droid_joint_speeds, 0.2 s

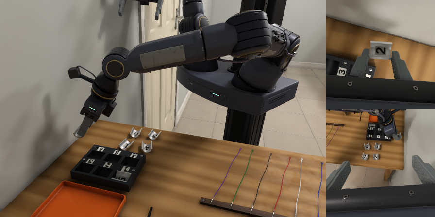R joints -5 -9 11 118 10 33 136, 420 -101 360, 56 50 -66, 71 -70 7, 110. L joints 10 72 45 62 116 -46 -4, 691 21 80, 36 -34 -87, -68 -73 0, 39. Torso joints 518. Camera 883 630 455, -55 -70 -46, -79 61 1

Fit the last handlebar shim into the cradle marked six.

[0.00, 0.00, 0.00, 0.00, 0.00, 0.00, 0.00, 0.00, -0.13, -0.21, -0.37, 0.26, -0.25, 0.23, 1.11, 0.74, 0.000]
